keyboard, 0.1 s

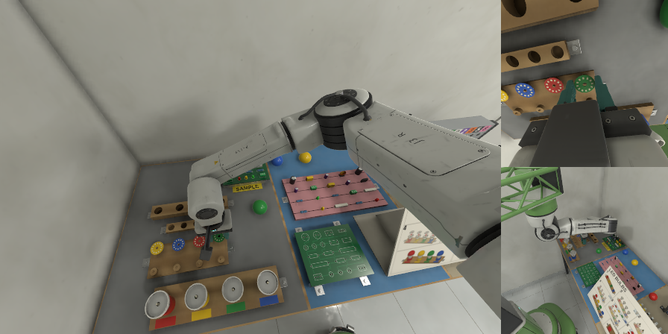R -101 576 197, -1 100 0, 99 1 16, 38. Base. Camera 616, 0 77 64, 100 0 0

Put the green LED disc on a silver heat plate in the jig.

> d3 r15 s8 x3
